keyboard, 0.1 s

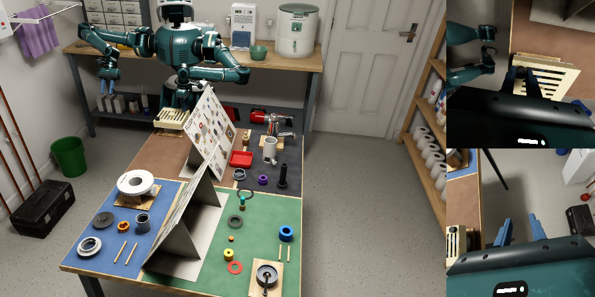R -607 752 1553, -11 76 -64, -99 0 17, 35. L -204 843 1548, -2 100 2, -28 1 -96, 21. Base. Camera 957, 0 58 81, 100 0 0

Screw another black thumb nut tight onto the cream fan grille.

L> d1 x21
